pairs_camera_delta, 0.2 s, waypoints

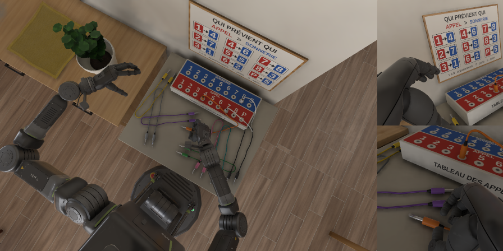R 14 22 1038, -48 -3 88, 32 -94 14, 10, tips 17 29 106, 18 65 108, 6 43 74, -10 40 66, -21 39 60. L -234 -172 859, 71 10 70, -55 71 45, 96, tips 15 12 123, 21 -106 124, 4 -106 125, -13 -107 122, -28 -104 102. Base. Camera 1050, 0 -15 -99

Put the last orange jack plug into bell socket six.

R: position x=-10 y=+0 z=+13 rotation rx=+0.0 ry=+0.1 rz=+0.3 grip=+1 thumb thumb_x=+0 thumb_y=+0 thumb_z=+0 index index_x=+0 index_y=+0 index_z=+0 middle middle_x=+0 middle_y=+0 middle_z=+0 ring ring_x=+0 ring_y=+0 ring_z=+0 little little_x=+0 little_y=+0 little_z=-1 | L: position x=+0 y=+0 z=+0 | base forward=+0 left=+0 turn_left=+0.0
